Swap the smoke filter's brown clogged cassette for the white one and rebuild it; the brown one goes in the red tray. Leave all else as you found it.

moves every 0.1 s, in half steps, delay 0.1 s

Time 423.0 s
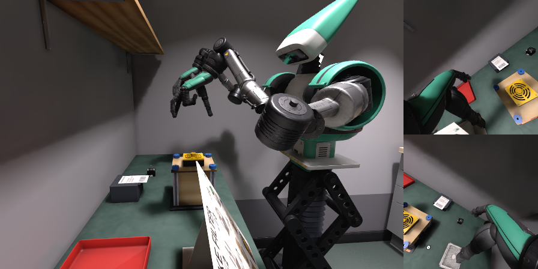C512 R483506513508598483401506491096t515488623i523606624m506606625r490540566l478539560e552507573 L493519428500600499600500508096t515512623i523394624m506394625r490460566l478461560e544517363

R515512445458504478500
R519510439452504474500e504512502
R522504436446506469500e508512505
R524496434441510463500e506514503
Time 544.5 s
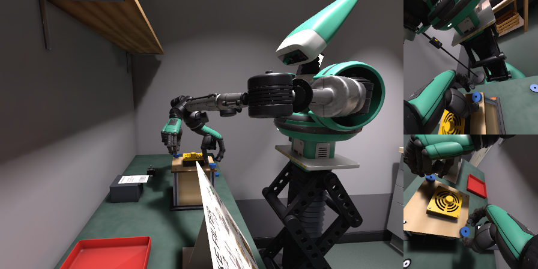C512 R471562473501600501458502409034t515522625i523571625m507572625r490540566l479539560e537523555 L511563442499600499424499435034t515478624i524429625m506429625r490460566l479461560e543503364

R500508498498530502500 L500510498502468500500
R500514500 L500514502
R500516502 L498518502
R500516502 L500516500
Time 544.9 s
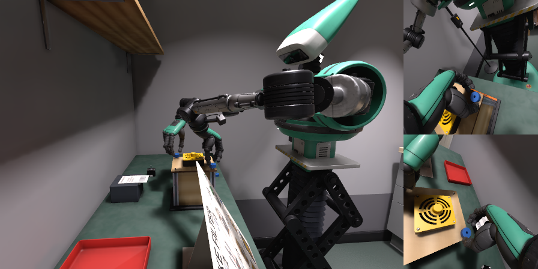C512 R471564472500600500439500421034t515522625i523572625m507572625r490540566l479539560e539526556 L511566442500600500441500419034t515478624i524429625m506429625r490460566l479461560e545504361

R500512500 L500512498
R502508498 L502508500
hold
hold
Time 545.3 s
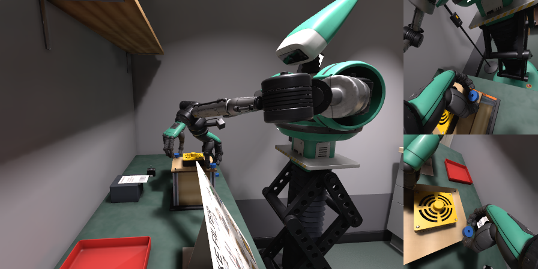C512 R471566472500600500439500421034t515522625i523572625m507572625r490540566l479539560e539526556 L511568442499600500441500419034t515478624i524429625m506429625r490460566l479461560e545505361

L500500500
Rt500504500i500499500m500498500 Lt500498500i500501500m500502500
Rt500507500i500493500m500493500 Lt500494500i500507500m500508500
Ri500489500m500490500 Li500510500m500505500
Rt500501500i500495500m500495500 Lt500495500i500505500m500505500
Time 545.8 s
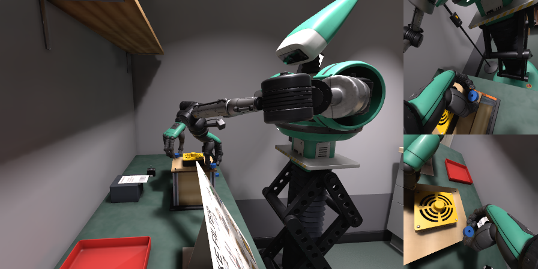C512 R471566472500600500439500421025t515526625i523565625m507565625r490540566l479539560e539526556 L511568442499600500441500420024t515473625i524435625m506434625r490460566l479461560e545505361

Ri500495500m500496500 Lt500498500i500502500m500505500
Rt501508498i500499499m500498499 Lt501494498i499502499m500503499l500500499
Rt502515497i500496499m499496498r500500497l500500498 Lt501489497i499505499m500504498r500500497l500500497
Rt502519495i499495498m499494497l501500497 Lt501489497l501500497
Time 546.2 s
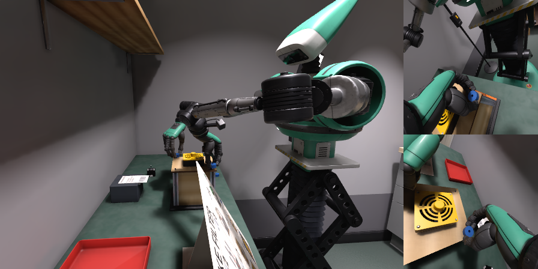C512 R471566472500600500439500421021t515526625i524562625m506563625r490540565l479539559e539526556 L511568442499600500441500419021t515472624i524436625m506436625r490460565l478461559e545505361

Rr500500497 L500498500500498500500t501489497i499507498m500505498r500500497
R498498498500488500500t502518495i499493498m500493497r500500497l501501497 L500498500500488500500r500500497l501499498
R498498498500472500500r500500497 L500500500500472500500r500500497l501500498e514492481
R498498498498448500500t501517495r500500497l500500498 L500500498500448500500r500500497l500500498
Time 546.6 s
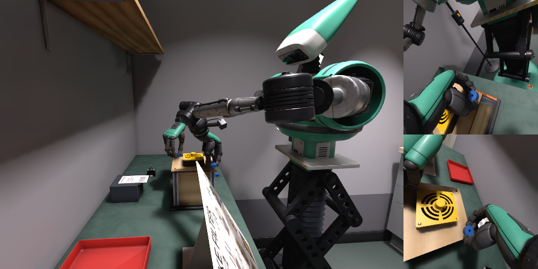C512 R471566473500600501447501415020t516528625i524562625m506563625r491540561l479540555e539527556 L511568442499600500449499414020t515472624i524436625m506437625r490460561l479460555e546504359

R500498498498428498500r500500497l500500498 L500500498500430500500r500500497l500500498e538484455
R500494498498442498500 L498496498502444500500t501488497l500500498
R498492496t499517495r499501498l500501498 L500492498t502487497i499507498m499506498r500499498l500499498
R498492498 L500494500t502488497m499505498r500499498l500499498
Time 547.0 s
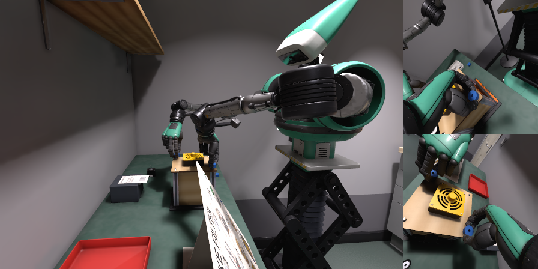C512 R471566473501600501479501402019t516528625i524562625m506562625r490540558l479540553e536527551 L511568442500600500482500402020t515471624i524436625m506437625r491460558l479460553e552502353

L500496500500500500500t501489498i499506499
Rr500501499l500501499 Lr499499499l500499499
hold
hold
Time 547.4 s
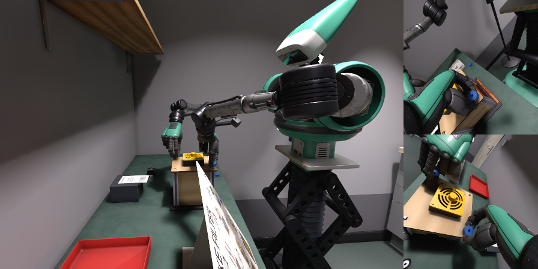C512 R471566473501600501479501402020t516528625i524562625m506563625r490541557l478541552e536527551 L511567442500600500482500402020t515471624i524436626m506437625r490459557l478459551e552502353

Rt498517495m500494498r500501499 Lm500504499r500498499
hold
hold
L502500498
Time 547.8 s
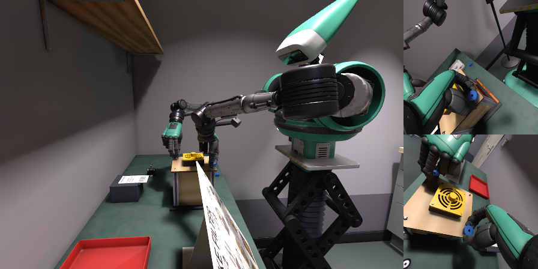C512 R471566473501600501479501402020t515528625i524562625m506563625r490542556l478542551e536527551 L511567442500600500482500402020t515471624i524436626m506437625r490457556l478458551e552502353

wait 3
Rt499510498i499496499m500496499
Rt500502500i500499500m500499500
Rt500499500i500501500m500501500
Rt500499500i500502500m500502500
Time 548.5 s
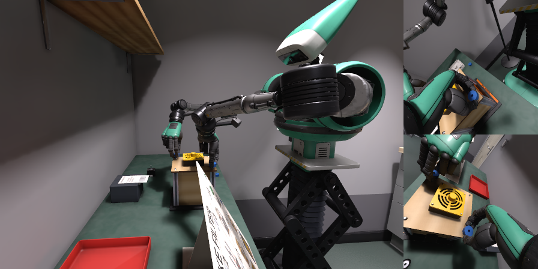C512 R471566472501600500479500402022t516526625i524563625m506563626r490542556l478542551e536527551 L511567442500600500482500402020t515471624i524436626m506437625r490457556l478458551e552502353

Rt500499500i500502500m500503500
Rt500499499i500503500m500503500 Li498507497
Rt500497499i500504500m500504500
Ri500503500
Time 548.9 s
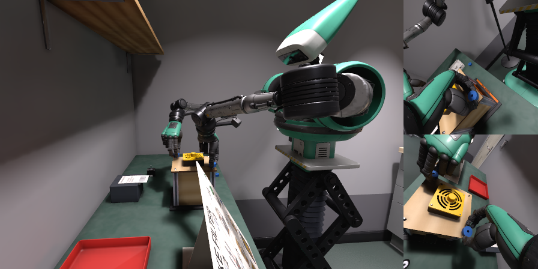C512 R471565472500600500479500402028t516523625i524566625m506567625r490542556l478542551e535527551 L511567442500600500482500402020t514471625i523436625m506437625r490457556l478458551e552502353

Rt500499500i500502500r500500501l500500501
Rt500501500i500501500r500499504
R502496500500504500500t500502500i500501500l501498505
R502490500500520502500r500499507l500499504
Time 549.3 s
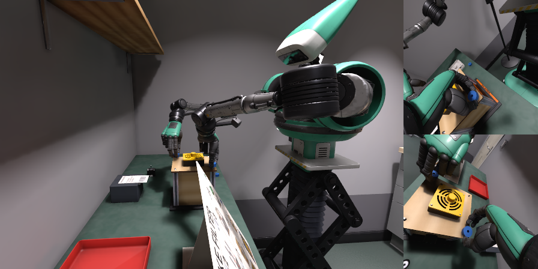C512 R471565472500600500478500402031t516523624i524569625m506569626r490541559l478541553e536527551 L511567442500600500482500402020t514471625i523436625m506437625r490457556l478458551e552502353

R500482500500532502500l500499502
R500474500502538500500r500499504l500500502
R500472500502534500500r500500502
R500482500
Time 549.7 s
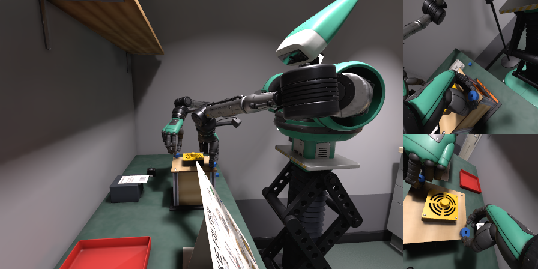C512 R471561472500600501456501410030t516524624i524569625m506569626r490540565l478540557e537525554 L511567442500600500482500402020t514471625i523436625m506437625r490457556l478458551e552502353

Rr500500501l500500502
R500500500500500500500
hold
Rl501499501
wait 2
R500500500500502500500t499504500i500495500m500495500
R500502500500504500500t499510500i500490500m500494500
